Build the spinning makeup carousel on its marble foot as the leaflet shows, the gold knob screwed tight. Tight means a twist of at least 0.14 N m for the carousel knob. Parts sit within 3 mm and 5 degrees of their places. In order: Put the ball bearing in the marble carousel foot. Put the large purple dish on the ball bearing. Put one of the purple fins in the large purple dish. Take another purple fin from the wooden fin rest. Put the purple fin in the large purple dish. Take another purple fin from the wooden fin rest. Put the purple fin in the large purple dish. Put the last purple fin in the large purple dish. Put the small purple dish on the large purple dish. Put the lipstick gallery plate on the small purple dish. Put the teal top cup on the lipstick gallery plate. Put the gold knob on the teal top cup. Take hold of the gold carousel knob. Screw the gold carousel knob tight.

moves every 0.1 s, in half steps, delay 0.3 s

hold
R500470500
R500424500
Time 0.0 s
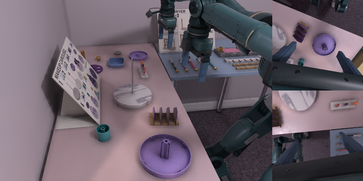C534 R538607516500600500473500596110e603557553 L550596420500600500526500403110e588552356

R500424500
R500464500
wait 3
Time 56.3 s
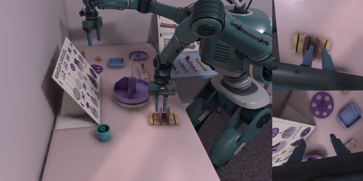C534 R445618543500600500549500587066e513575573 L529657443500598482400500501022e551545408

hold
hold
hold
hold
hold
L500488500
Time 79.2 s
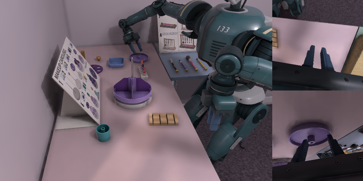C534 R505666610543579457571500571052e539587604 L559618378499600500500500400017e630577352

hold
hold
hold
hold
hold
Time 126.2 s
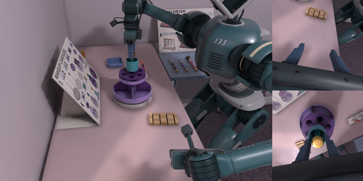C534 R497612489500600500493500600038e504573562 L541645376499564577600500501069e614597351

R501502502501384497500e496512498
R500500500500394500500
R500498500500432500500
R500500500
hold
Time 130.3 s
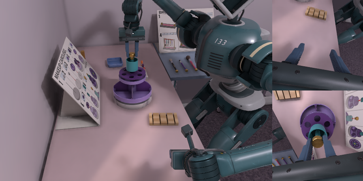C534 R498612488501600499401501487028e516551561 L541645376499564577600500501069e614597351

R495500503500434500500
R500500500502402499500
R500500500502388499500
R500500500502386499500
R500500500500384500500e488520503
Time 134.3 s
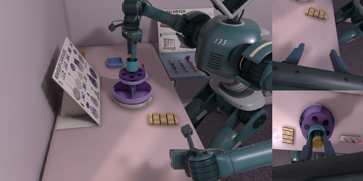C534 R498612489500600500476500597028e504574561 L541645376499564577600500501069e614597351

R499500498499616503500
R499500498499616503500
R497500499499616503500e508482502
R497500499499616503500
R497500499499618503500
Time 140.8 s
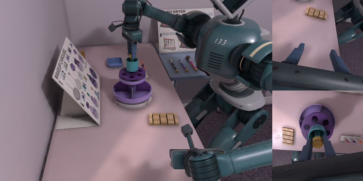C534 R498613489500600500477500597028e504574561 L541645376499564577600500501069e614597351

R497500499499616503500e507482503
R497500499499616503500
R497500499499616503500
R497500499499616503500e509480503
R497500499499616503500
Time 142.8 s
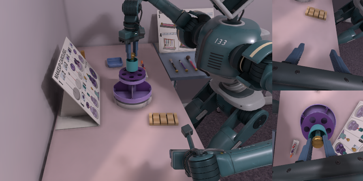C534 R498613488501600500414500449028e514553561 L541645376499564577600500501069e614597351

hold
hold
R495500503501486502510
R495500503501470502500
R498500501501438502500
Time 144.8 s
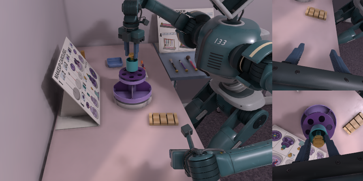C534 R497613489500600500592500461038e507566562 L541645376499564577600500501069e614597351

R500500500500436500500
R500500500500480500500
hold
R500502500500500500500
hold
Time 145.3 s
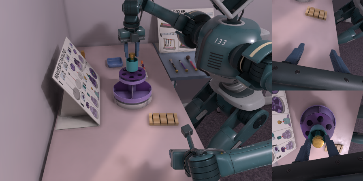C534 R497613489500600500592500538038e506569562 L541645376499564577600500501069e614597351

R500500500500502500491
R500500500500512500500
R500500500500528500500
R497500499500560500491e506486501
R496500498498588501500
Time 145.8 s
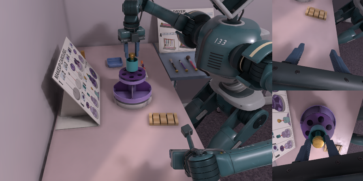C534 R497613489500600500593500537033e506569562 L541645376499564577600500501069e614597351

R496500498499602503500
R496500498499606503500
R496500498499606503491e510480500
R494500499499606503500
R494500499501604504500
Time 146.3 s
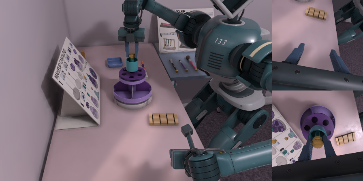C534 R498613489501600500595499468028e507566562 L541645376499564577600500501069e614597351

R494500499501606504500e512478499
R493500500501608504500
R493500500501606504500
R493500500502604503500
R494500502502606503500e512474497
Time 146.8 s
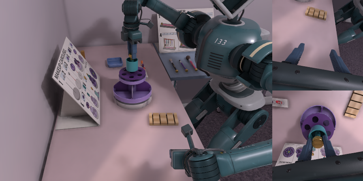C534 R498613489501600499525499403028e510561563 L541645376499564577600500501069e614597351

R494500502501606504500
R497500502499600503500
R500500500500564500500
R499500498500524500500
hold
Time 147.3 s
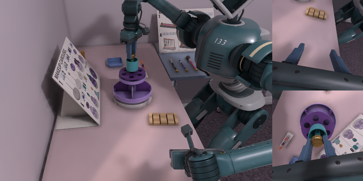C534 R497613489500600500435500424029e513555562 L541645376499564577600500501069e614597351

hold
R499500498500502500532
hold
hold
hold
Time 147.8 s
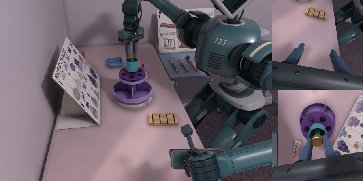C534 R497613489500600500422500438030e513555562 L541645376499564577600500501069e614597351

hold
hold
hold
R500498500
R500484500
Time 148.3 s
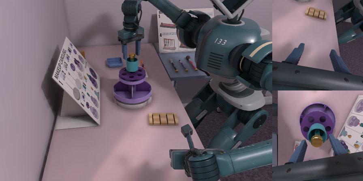C534 R497613489500600500421500438060e513555562 L541645376499564577600500501069e614597351

R500460500
R515448507
R540454523e527482525
R565470538e533488545
R581488547e533500555
R586500550e532510558
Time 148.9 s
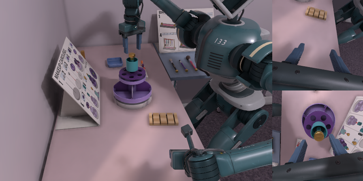C534 R501604491500600500421500438060e517552564 L541645376499564577600500501069e614597351

R588504554499500498500e535514558
R581504547
R568502538
R544502525
hold
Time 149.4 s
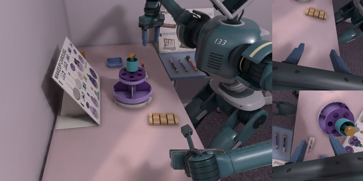C534 R524603505499600499421499438060e526554579 L541645376499564577600500501069e614597351

hold
R500500500
hold
hold
hold
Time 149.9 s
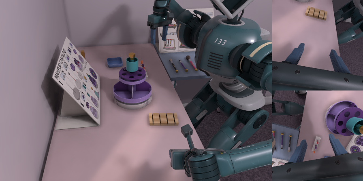C534 R530603508500600500421500438060e528555583 L541645376499564577600500501069e614597351

hold
hold
hold
hold
hold
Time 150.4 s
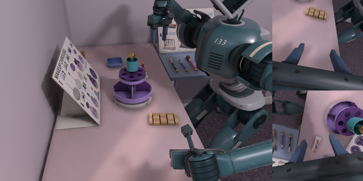C534 R530603508500600500421500438060e528555583 L541645376499564577600500501069e614597351

hold
hold
hold
hold
hold
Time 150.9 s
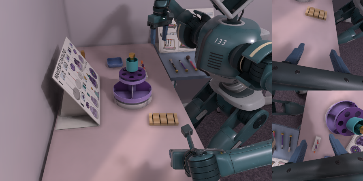C534 R530603508500600500421500438060e528555583 L541645376499564577600500501069e614597351

done
